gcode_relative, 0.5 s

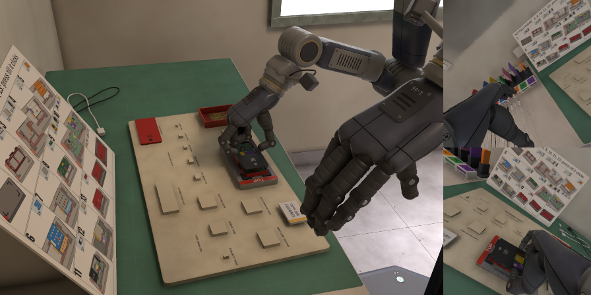R 459 -145 842, 0 13 -99, 100 1 0, 27, tips 16 19 107, 17 76 107, 6 44 64, -10 42 58, -22 41 52. L 477 260 1049, 0 0 -100, -100 0 0, 96, tips 15 12 123, 21 -106 124, 4 -106 125, -13 -107 122, -28 -104 102. Base. Camera 720 571 1350, -23 -81 -54, -96 27 0

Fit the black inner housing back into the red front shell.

T1 G91 G1 X-0.4 Y-0.1 Z-4.0 A5.3 B0.4 C-0.8 S11.9
